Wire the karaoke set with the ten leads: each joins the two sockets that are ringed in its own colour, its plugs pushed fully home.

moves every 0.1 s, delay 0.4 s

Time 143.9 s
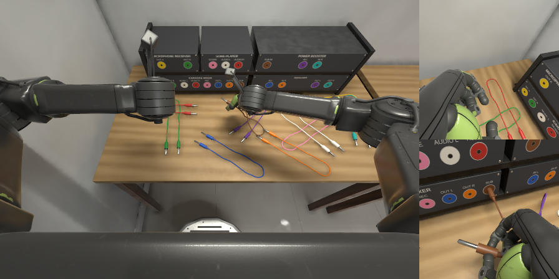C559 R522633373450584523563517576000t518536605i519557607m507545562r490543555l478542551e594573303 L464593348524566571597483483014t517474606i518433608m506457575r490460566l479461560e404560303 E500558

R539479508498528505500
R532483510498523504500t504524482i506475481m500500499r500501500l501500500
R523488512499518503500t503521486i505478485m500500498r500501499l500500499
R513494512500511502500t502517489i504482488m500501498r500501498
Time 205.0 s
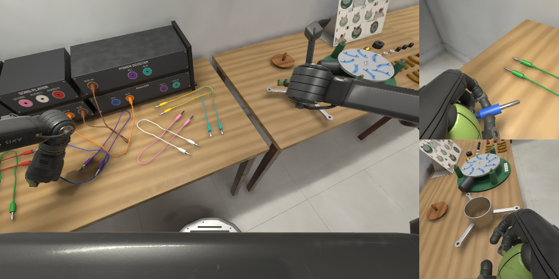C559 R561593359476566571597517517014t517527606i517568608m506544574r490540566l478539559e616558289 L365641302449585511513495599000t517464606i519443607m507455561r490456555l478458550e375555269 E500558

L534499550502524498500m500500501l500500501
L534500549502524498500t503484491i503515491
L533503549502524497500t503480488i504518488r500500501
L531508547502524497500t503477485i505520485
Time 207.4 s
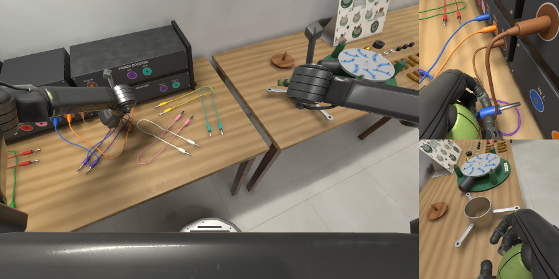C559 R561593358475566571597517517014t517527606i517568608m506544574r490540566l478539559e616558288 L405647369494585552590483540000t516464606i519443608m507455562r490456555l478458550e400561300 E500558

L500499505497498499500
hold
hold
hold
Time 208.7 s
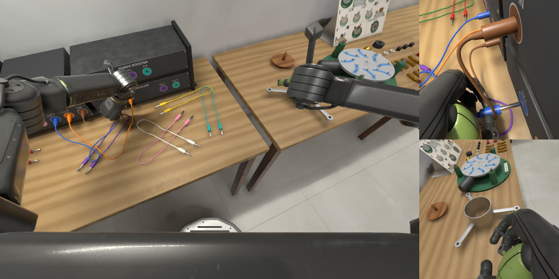C559 R561593358475566571597517517014t517527606i517568608m506544574r490540566l478539559e616558288 L404647374493591540584484551000t516464606i519443608m507455562r490456555l478458550e408563305 E500558

L496499511504499502500t504481489i503519488l500500501
L496499511505499502500t504478486i504522485
L496498510505500502500t506476484i505524482
L496498509504500501500t507473481i506526479
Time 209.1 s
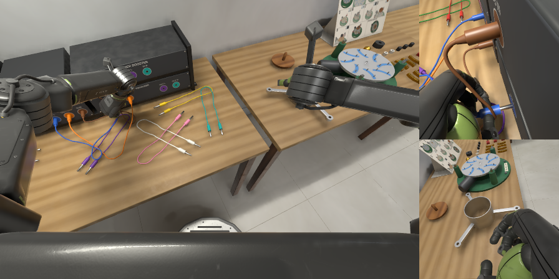C559 R561593358475566571597517517014t517527606i517568608m506544574r490540566l478539559e616558288 L403647378493591541584484551000t516464606i519443608m507455562r490456555l478458550e411564306 E500558

Lt508471478i507528476
Lt508470476i507529475
hold
Lt508471477
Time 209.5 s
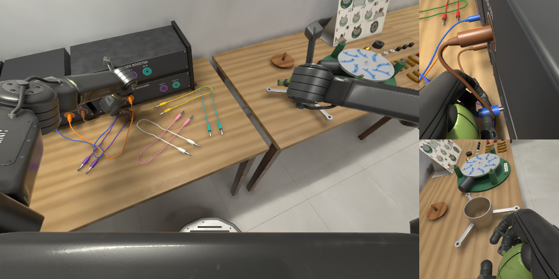C559 R561593359475566571597517517014t517527606i517568608m506544574r490540566l478539559e616558289 L401647382490588546584483551000t514463605i519443608m507455562r490456555l478458551e413566308 E500558

hold
hold
L498498504
L497498506
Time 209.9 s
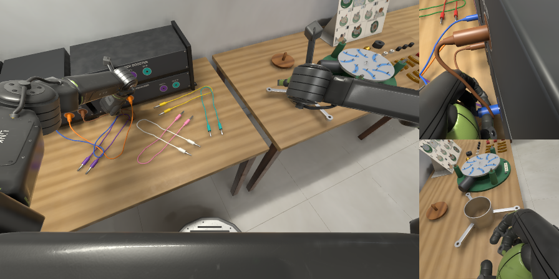C559 R561593359475566571597517517014t517527606i517568608m506544574r490540566l478539559e616558289 L401647383490587547584482551000t514462605i519442607m507455562r490456555l478458551e413566307 E500558

L496498508
L495498510
L494498510
L494498509
hold
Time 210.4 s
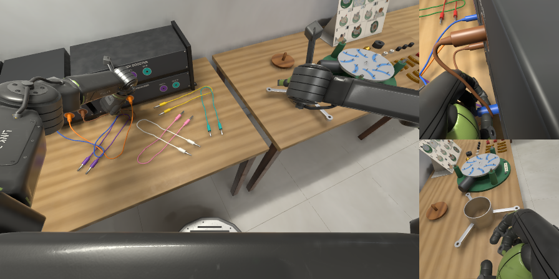C559 R561593359475566571597518517014t517527606i517568608m506544574r490540566l478539559e616558289 L401647384490588547584482551000t514461605i518441607m507455562r490456556l478458551e414567308 E500558

Lt511474480
hold
hold
L497498503t510477483i506529479m500500501r500501501l501501501
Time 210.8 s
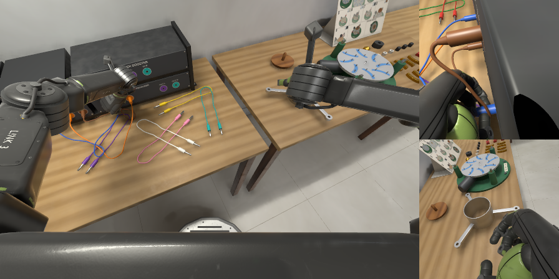C558 R560593359475566571597518517014t517527606i517568608m506544574r490540566l478539559e615558290 L400647385490588547584482551000t511460603i518440607m507455562r490456556l478458551e416568309 E500558

L499498500500500500500t508489494i503516491m500499504r500501502l501502503
L500499499t506506502i500499499m500501506r500504506l501502506
Lt504513503i498492500m500502509r500503509l501502507
L500498500t505514504i498491501m500501508r500502509
Lt502512503i498491501m500500507r500500507
L499499498t501504500i500497500m499500506l500500501
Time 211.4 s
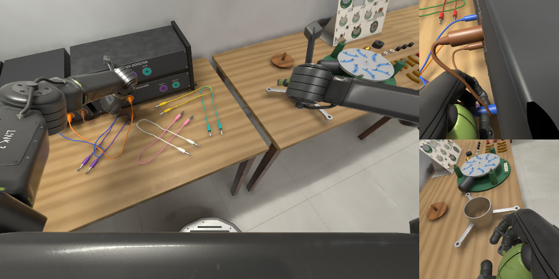C559 R561593359475566571597518517014t517527606i517568608m506544574r490540566l478539559e616558289 L400647384489587547584482552000t512461604i519441607m507455564r490457556l478459552e415567308 E500558

L499497496t500500499i500501500m499499505r500499503l500500501
L501490491t499498499i500502500m499500505
L504482485500502500500m500499503r500500499
L511473477500507501500m500500499
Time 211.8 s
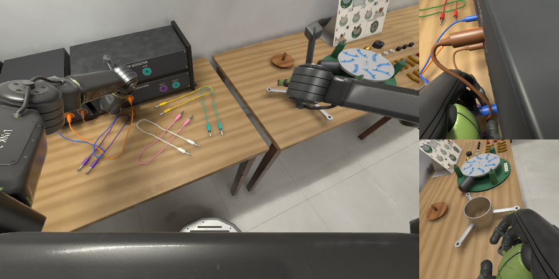C559 R561593359475566571597518517014t517527606i517568608m506544574r490540566l478539559e616558289 L401646384489587547584482552015t518474607i517432608m507457571r490460566l479461559e414566308 E500558

L518469469500512502500e471469487
L527469467500516503500r500500499e475472486
L536472469500520503500r500500499e482478489
L546481480501521503500e499484499
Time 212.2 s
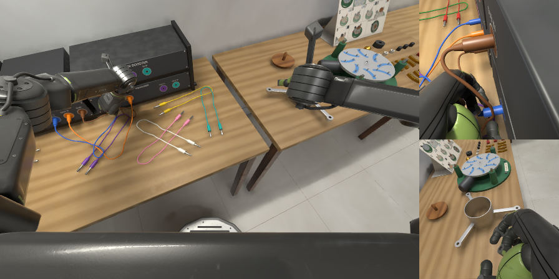C559 R561593358475566571597517517014t517527606i517568608m506544574r490540566l478539559e616558288 L402644381490588547584482551015t517474607i517432608m506457576r490459569l479461560e409562305 E500558

L554490492501521504500e512493509
L560496500501522504500e523499516
L563498504501522503500
L561502504501522503500
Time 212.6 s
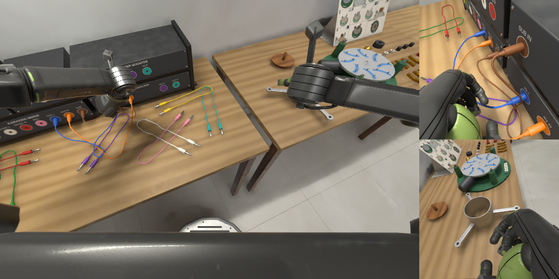C559 R561592358475566571597517517014t517527606i517568608m506544574r490540566l478539559e616558289 L414630367498587549595486529015t517474607i517432608m506456575r490460567l479461560e398550299 E500558

L558506503502522503500
L549519500503521503500
L539534498503521502500
L530544497503521502500
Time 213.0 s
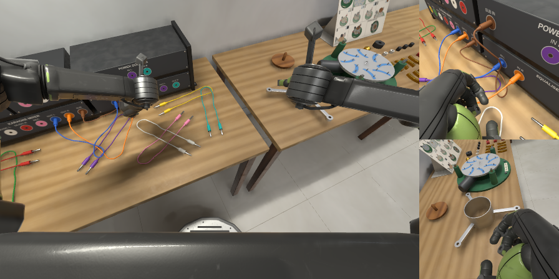C559 R561593358475566571597517517014t517527606i517568608m506544574r490540566l478539559e616558288 L439627366509587549600491497015t517474607i517432608m506456575r490460566l479461560e406548305 E500558

L523547496503519502500
L516538495502514501500
L510524496501509500500
L504511498501505500500
